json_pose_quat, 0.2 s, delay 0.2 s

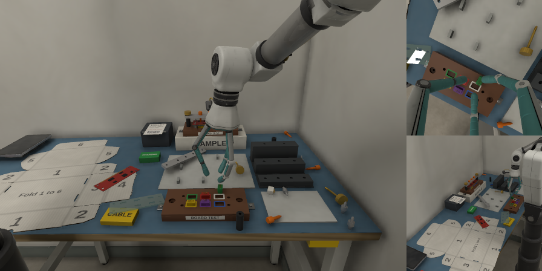R 314 -402 81, 1 12 -99, 0 -99 -12, 35, tips 0 -23 200, 21 12 199, -21 12 199. Base. Camera -220 -435 435, 91 11 -41, 10 -99 -4
{"arm": {"position": [0.314, -0.402, 0.081], "rotation": [0.062, -0.998, -0.002, -0.006], "gripper": 0.035, "thumb": [0.000, -0.023, 0.200], "index": [0.021, 0.012, 0.199], "middle": [-0.021, 0.012, 0.199]}, "base": [0.000, 0.000, 0.000]}

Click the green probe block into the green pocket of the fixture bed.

{"arm": {"position": [0.315, -0.403, 0.081], "rotation": [0.001, -1.000, 0.007, 0.001], "thumb": [0.000, -0.024, 0.199]}}
